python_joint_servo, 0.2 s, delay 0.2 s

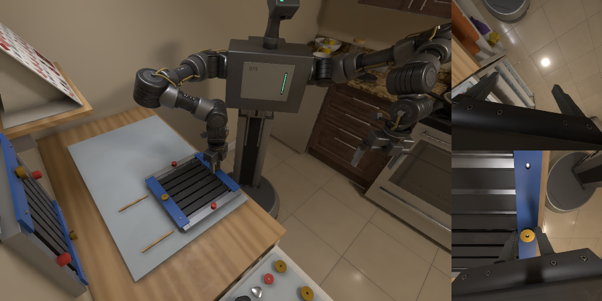R joints 99 27 -114 129 -69 -7 131, 394 -190 907, 0 0 -100, -85 52 0, 35. L joints 133 38 -131 102 -73 30 146, 518 345 1119, 0 0 -100, 0 100 0, 110. Torso joints 753. Base. Camera 1080 -122 1621, -75 -3 -66, -8 100 4
right.servo_j([1.719, 0.472, -1.994, 2.256, -1.207, -0.114, 2.283])
right.gripper.move(0.035)
left.servo_j([2.329, 0.661, -2.280, 1.775, -1.267, 0.525, 2.554])
left.gripper.move(0.110)
torso.move(0.753)
base.move(0.000, 0.000, 0.000)

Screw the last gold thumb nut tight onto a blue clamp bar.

right.servo_j([1.815, 0.485, -1.942, 2.310, -1.235, -0.009, 2.332])
right.gripper.move(0.074)
left.servo_j([2.330, 0.662, -2.280, 1.777, -1.267, 0.525, 2.555])
